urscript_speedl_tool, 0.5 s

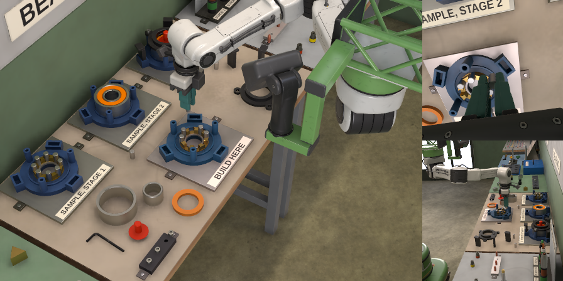R -58 1263 1314, -1 100 1, 51 0 86, 13. Base. Camera 1364, 0 73 68, 100 0 0

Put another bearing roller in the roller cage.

speedl(in_tool([-0.083, -0.145, 0.043, 0.00, 0.00, 0.00]), a=5)
rq_move(231)
set_base([0.000, 0.000, 0.000])
